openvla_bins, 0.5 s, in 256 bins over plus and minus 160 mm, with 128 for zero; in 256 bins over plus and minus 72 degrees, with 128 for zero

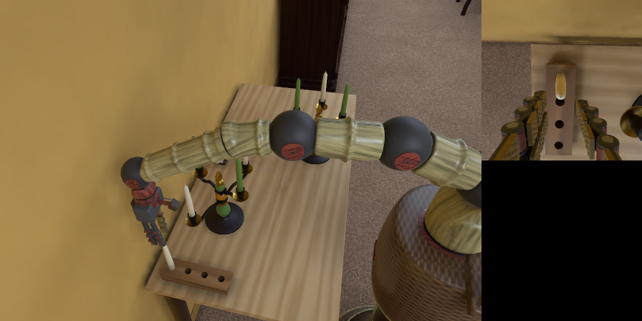R -249 228 1134, 6 71 70, 20 -70 69, 34. Base. Camera 1177, -5 -71 -70

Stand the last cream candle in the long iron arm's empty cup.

128 134 132 128 127 127 66 128 128 128
